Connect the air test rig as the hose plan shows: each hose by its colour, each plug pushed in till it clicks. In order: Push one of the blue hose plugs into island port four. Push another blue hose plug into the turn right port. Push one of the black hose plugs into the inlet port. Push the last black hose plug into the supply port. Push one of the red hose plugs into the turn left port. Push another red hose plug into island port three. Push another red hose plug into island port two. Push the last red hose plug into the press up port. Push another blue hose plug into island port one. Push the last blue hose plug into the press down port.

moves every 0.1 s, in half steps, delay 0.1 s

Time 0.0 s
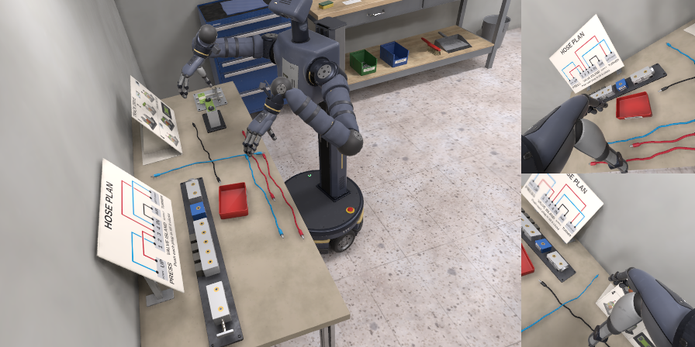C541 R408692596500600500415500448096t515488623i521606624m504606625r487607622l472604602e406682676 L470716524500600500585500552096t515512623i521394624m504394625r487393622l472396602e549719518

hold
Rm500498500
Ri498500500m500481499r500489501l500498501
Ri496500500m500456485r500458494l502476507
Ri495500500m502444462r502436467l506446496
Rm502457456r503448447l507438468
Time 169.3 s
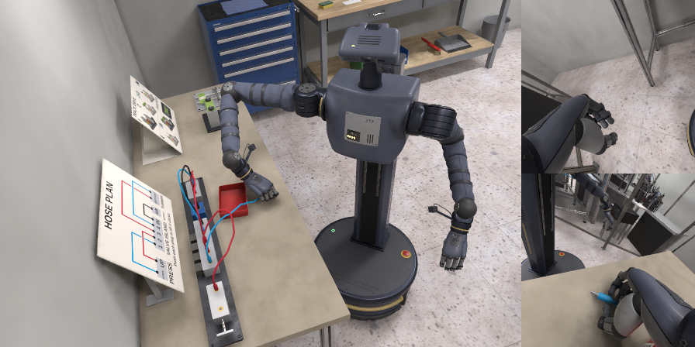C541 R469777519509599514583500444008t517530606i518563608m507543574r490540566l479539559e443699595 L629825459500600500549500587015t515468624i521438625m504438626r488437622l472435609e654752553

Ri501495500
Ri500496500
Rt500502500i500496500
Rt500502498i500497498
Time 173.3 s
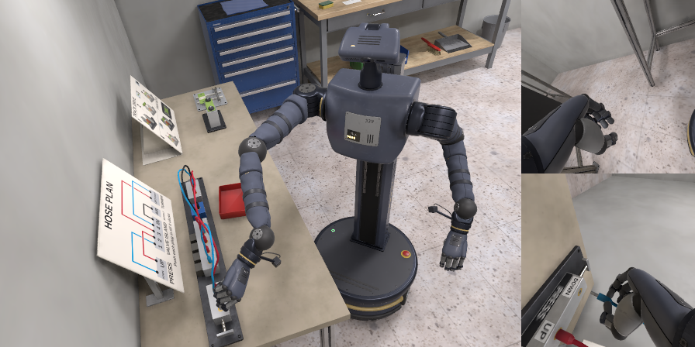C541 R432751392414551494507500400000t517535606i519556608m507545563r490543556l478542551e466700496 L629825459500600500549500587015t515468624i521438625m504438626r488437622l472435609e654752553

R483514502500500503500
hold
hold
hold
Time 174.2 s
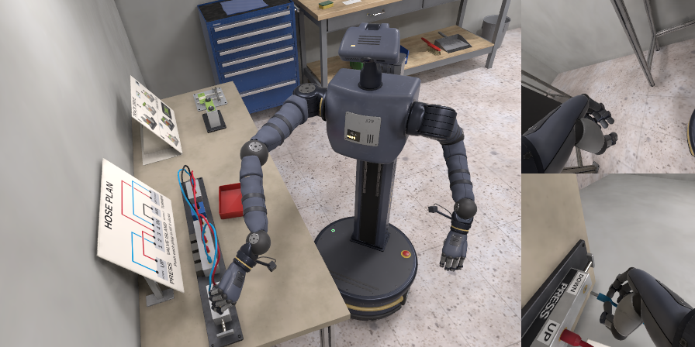C541 R429754392413549494507500400000t517535606i519556608m507545563r490543556l478542551e467703495 L629825459500600500549500587015t515468624i521438625m504438626r488437622l472435609e654752553

R506518500
R503516500
R503510500
R507504502
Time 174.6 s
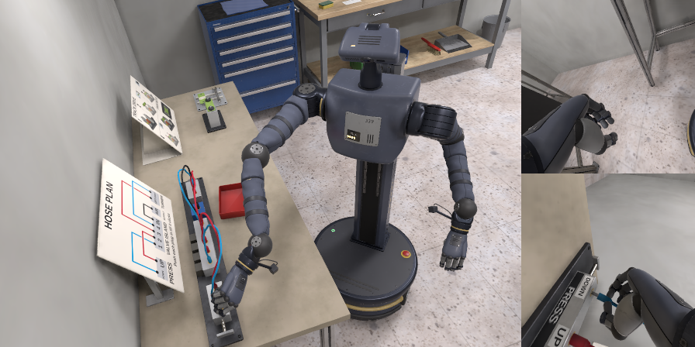C541 R430757392413549494507500400000t517535606i519556608m507545563r490543556l478542551e468705495 L629825459500600500549500587015t515468624i521438625m504438626r488437622l472435609e654752553

R510504502501500499500
R511506500
hold
hold
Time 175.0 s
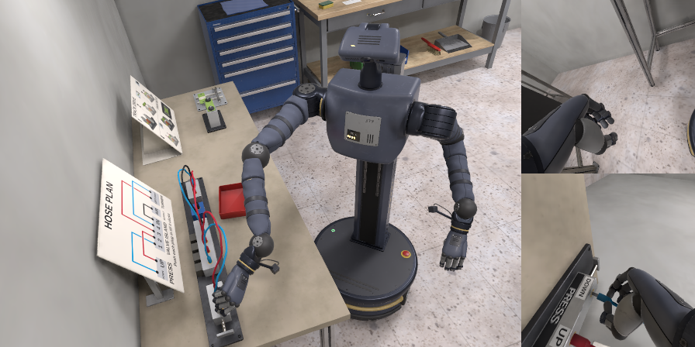C541 R431757392413549494506500400000t517536606i518557608m507545563r490543556l478542551e468705495 L629825459500600500549500587015t515468624i521438625m504438626r488437622l472435609e654752553

Rt504523485i506477483
hold
R506506500
R506516500
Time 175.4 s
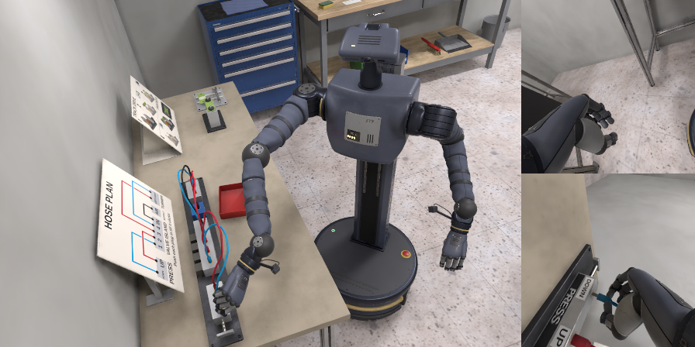C541 R431757392413549494507500400000t517536606i518557609m507545563r490543556l478542551e468706495 L629825459500600500549500587015t515468624i521438625m504438626r488437622l472435609e654752553

R504526502
R504534502
R501534501
R500540503e507512499
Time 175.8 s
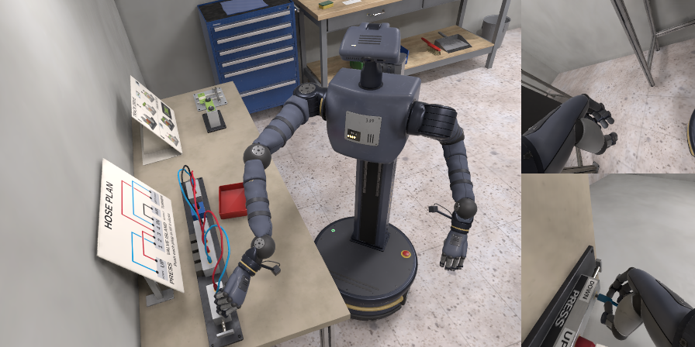C541 R432759392413549494507499400000t516536606i518557609m507545563r490543556l478542551e468707494 L630825459500600500549500587015t515468624i521438625m504438626r488437622l472435609e654752553

R498540504
R497534503503500497500
hold
hold
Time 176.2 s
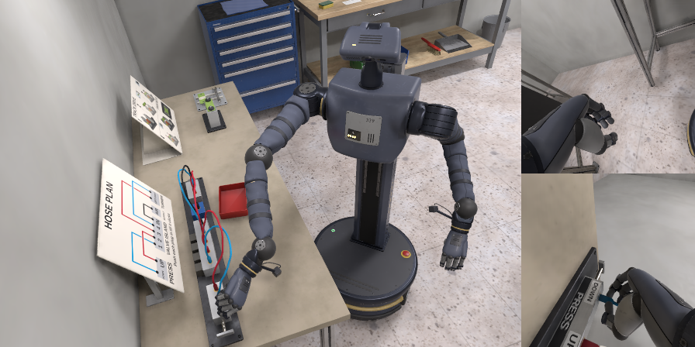C541 R432761392413549494507499400000t515536606i518557609m507545563r490543556l478542551e469708494 L630825459500600500549500587015t515468624i521438625m504438626r488437622l472435609e654752553

R499522501i506476482
R499514501t504514495i503485491m500499503r500499502l500499501
R500506500t501494506i499507504m500498507r500496504l501499503
R500500500t499477510i497525507m500499507r500498508l501498507
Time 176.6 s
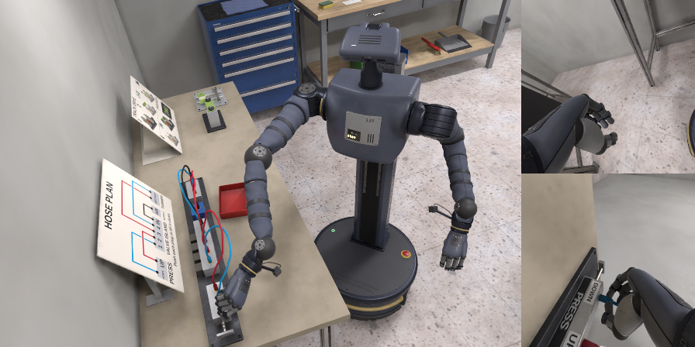C541 R432761392414550494507500400000t515536606i518557609m507544564r490542557l478541551e469707494 L629825459500600500549500587015t515468624i521438625m504438626r488437622l472435609e654752553

R496500501t498475509i496530507m500500506r500499507l500499505
R497494500t499478504m499500506r500500505
R518480502i499508500l500500502
R541466503t501497500r500500502l500500503
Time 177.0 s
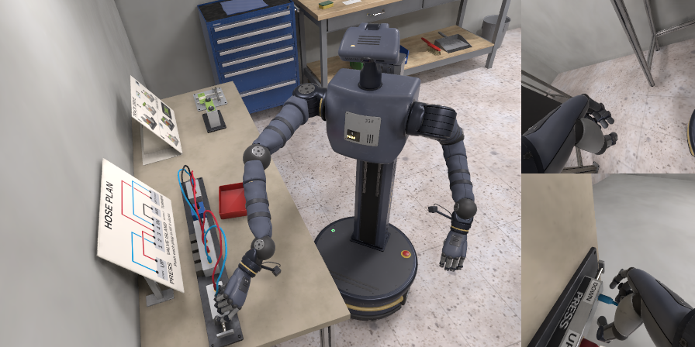C541 R432760392414550494507500400039t514511615i515586617m506543573r490540565l478540557e469707494 L629825459500600500549500587015t515468624i521438625m504438626r488437622l472435609e654752553

R566462507500500497500t499500500i501498500
R586466511500500494500t500501500i500499500e497468500
R595468518500500492500l501499500e499462499
R598468527500500489500t501500500
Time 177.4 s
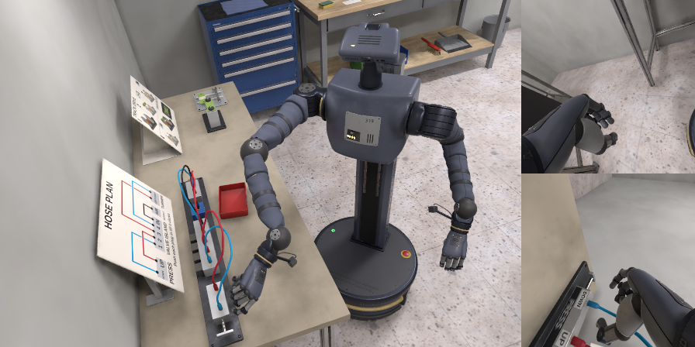C541 R447753394415553494507500400039t514510615i515585616m506543574r490540566l478540560e467701495 L629825459500600500549500587015t515468624i521438625m504438626r488437622l472435609e654752553

R598470535501500486500
R596470540502502485500
R594470544503502486500
R594470544503500486500e504470499
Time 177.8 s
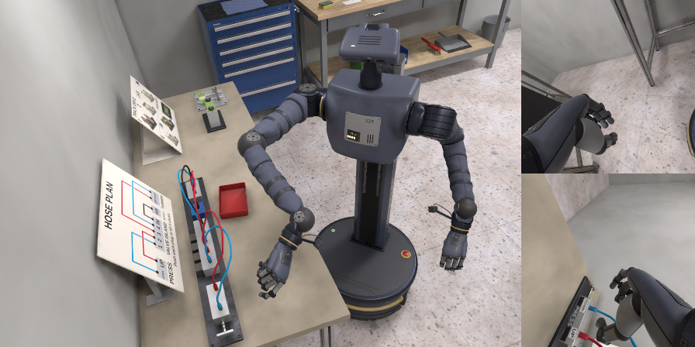C541 R468746401421561494507500400039t515510615i515585616m506543574r490540566l479539559e466695496 L629825459500600500549500587015t515468624i521438625m504438626r488437622l472435609e654752553

R593472542502500485500
R592472541501502486500
R582476536502502487500
R565480530502500490500
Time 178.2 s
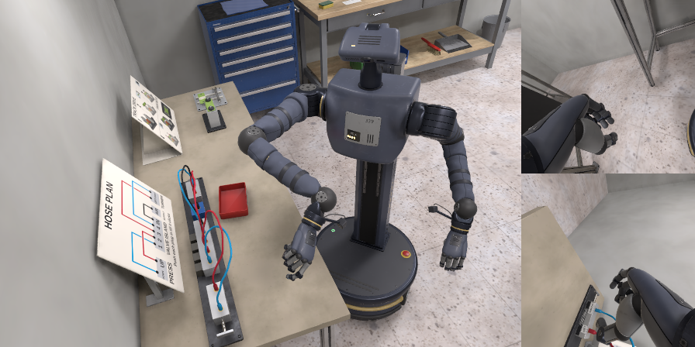C541 R488740410427568494507499400039t515510615i515585616m506543574r490540566l479539559e467690495 L629825459500600500549500587015t515468624i521438625m504438626r488437622l472435609e654752553

R537490517
R514496506
R501500501501502499500
hold
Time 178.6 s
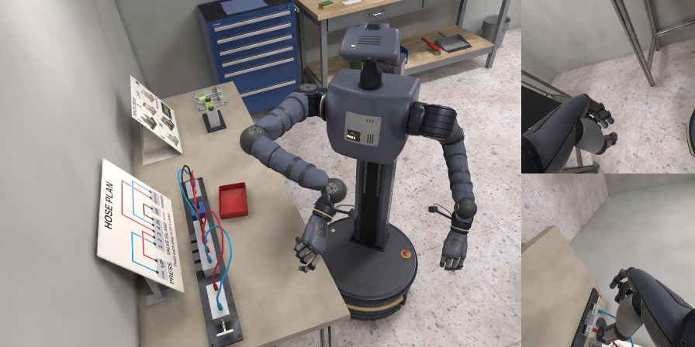C541 R495739413430571495507500400039t515510615i515585616m506543574r490540566l479539559e469689494 L629825459500600500549500587015t515468624i521438625m504438626r488437622l472435609e654752553

hold
hold
hold
hold
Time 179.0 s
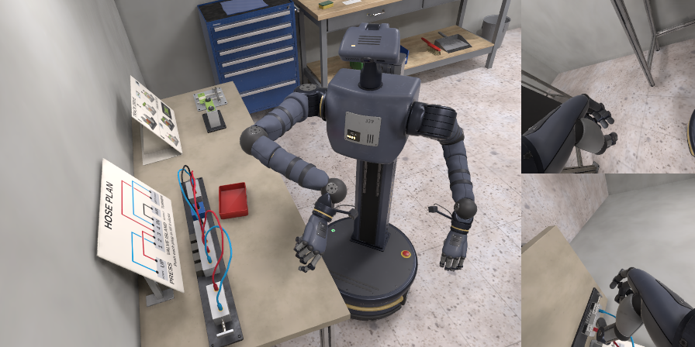C541 R495739414430571495507500400039t515510615i515585616m506543574r490540566l479539559e469689494 L629825459500600500549500587015t515468624i521438625m504438626r488437622l472435609e654752553

hold
hold
hold
hold
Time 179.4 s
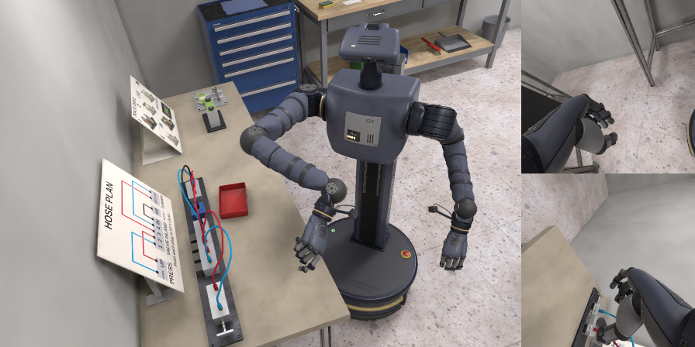C541 R495739413430571495507500400039t515510615i515585616m506543574r490540566l479539559e469689494 L629825459500600500549500587015t515468624i521438625m504438626r488437622l472435609e654752553

done
